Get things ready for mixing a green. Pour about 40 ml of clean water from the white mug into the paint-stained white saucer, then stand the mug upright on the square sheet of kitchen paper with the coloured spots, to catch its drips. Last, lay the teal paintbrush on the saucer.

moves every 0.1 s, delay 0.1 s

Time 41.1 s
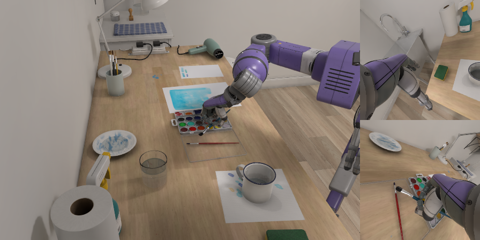C533 R522661484496600500421497561000t518535606i519555608m507544565r490542558e575610538 L594609384500600500559500581096t515512623i521394624m504394625r487393622e670573360

R448499489500490504500
R448499489499490504500
R450499489499490504500
R449498489500490505500
R448499488500490505500
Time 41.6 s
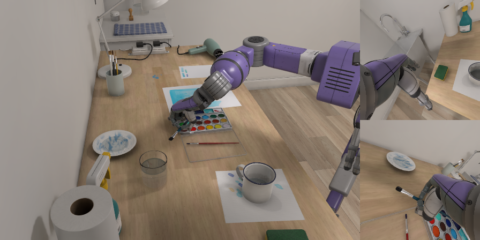C533 R496660479491600499412493547000t518536606i519555608m507544565r490542558e568610530 L594609384500600500559500581096t515512623i521394624m504394625r487393622e670573360

R449499489499490504500
R449499489499490504500
R449499489500490505500
R448498488500489505500
R449499489500490505500
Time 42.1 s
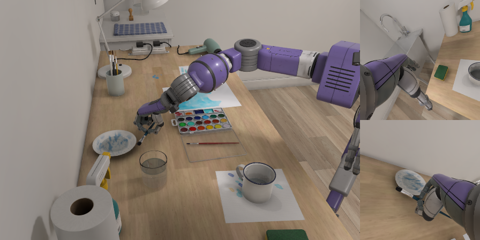C533 R468660472486599496405487529000t518536606i519555608m507544565r490542558e558608517 L594609384500600500559500581096t515512623i521394624m504394625r487393622e670573360

R451499490500491505500
R458501491500492504500
R468502493499494503500
R473503495500495503500
R481510496500496503500
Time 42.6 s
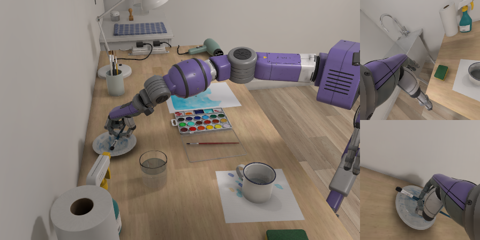C533 R445660467481598493403483515000t518536606i519555608m507544565r490542558e549607494 L594609384500600500559500581096t515512623i521394624m504394625r487393622e670573360

R490519497
R496519500
R499513501
R500507501
hold
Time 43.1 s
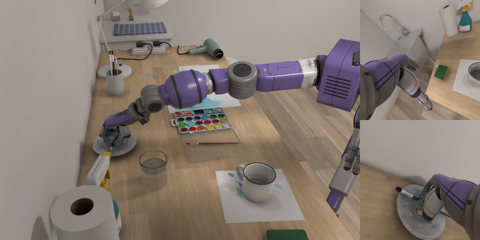C533 R442668467479598492403480512000t518536606i519555608m507544565r490542558e548615481 L594609384500600500559500581096t515512623i521394624m504394625r487393622e670573360

hold
Rt500504498r500501500
Rt500502499i500499499
R499501499t500499500i500501500r500499500
Rr500499500
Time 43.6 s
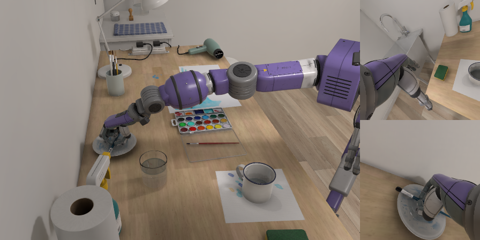C533 R442668467479598493403480512000t518536606i519555608m507544565r490542558e548615481 L594609384500600500559500581096t515512623i521394624m504394625r487393622e670573360

R500500500t500498500i500502500
Rt500497500i500503500
Rt500494501i499507500m500500502r500500502
Rt500493500i499509500m500499506r500499505
Rt500496500m500500506r500499506
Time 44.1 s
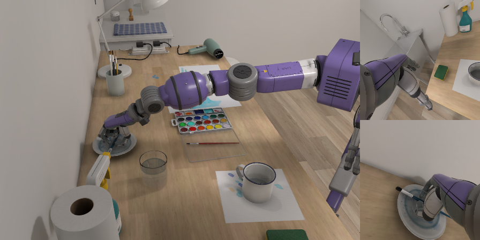C533 R441668466479598493403480512006t518531607i518560608m507544566r490541559e548615479 L594609384500600500559500581096t515512623i521394624m504394625r487393622e670573360

Rm499500506r500499505
Rm499500504r500500504
hold
hold
Rm500500501
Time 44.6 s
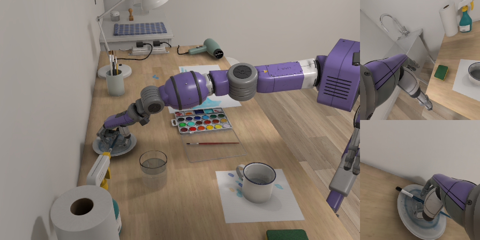C533 R441668466479598493403480512011t518528606i518566608m506543573r490540566e548615479 L594609384500600500559500581096t515512623i521394624m504394625r487393622e670573360

hold
hold
hold
R500495500
R500488500
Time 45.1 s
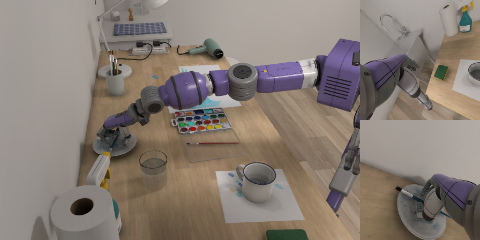C533 R441668466479598493403480512011t518528606i518566608m506543574r490540566e548615479 L594609384500600500559500581096t515512623i521394624m504394625r487393622e670573360

R503479500
R508473500e502481534
R518470502e507482548
R528470502
R531474502
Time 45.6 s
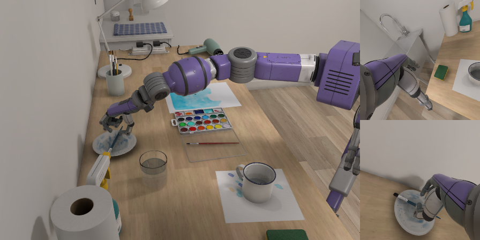C533 R447655467479598493403480513011t518528606i518566608m506543574r490540566e549607494 L594609384500600500559500581096t515512623i521394624m504394625r487393622e670573360

R529478502
R523483501
R517488501
R510493500
R504497500
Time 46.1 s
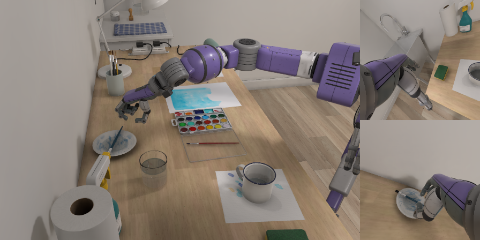C533 R460645468479597493403480513011t518528606i518566608m506543574r490540566e555605512 L594609384500600500559500581096t515512623i521394624m504394625r487393622e670573360

hold
hold
hold
hold
hold
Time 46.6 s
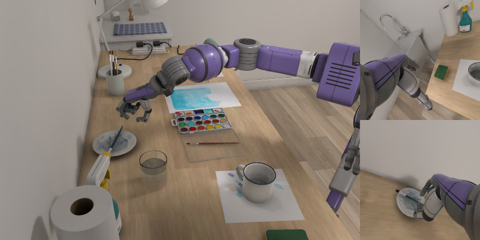C533 R460644468479598493403480513011t518528606i518566608m506543574r490540566e556605513 L594609384500600500559500581096t515512623i521394624m504394625r487393622e670573360

hold
hold
hold
hold
hold
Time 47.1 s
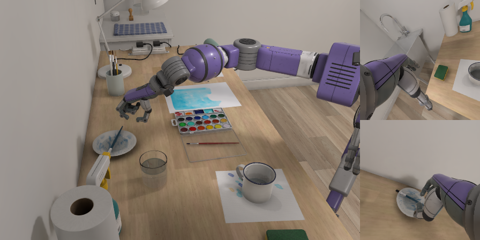C533 R460644468479598493403480512011t518528606i518566608m506543574r490540566e556605513 L594609384500600500559500581096t515512623i521394624m504394625r487393622e670573360

hold
hold
hold
hold
hold
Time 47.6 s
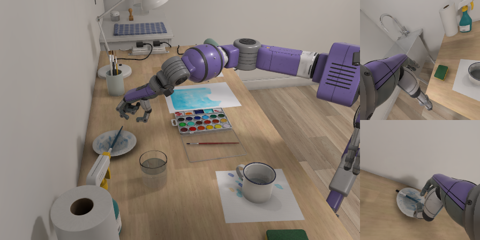C533 R460644468479598493403480512011t518528606i518566608m506543574r490540566e556605513 L594609384500600500559500581096t515512623i521394624m504394625r487393622e670573360

done
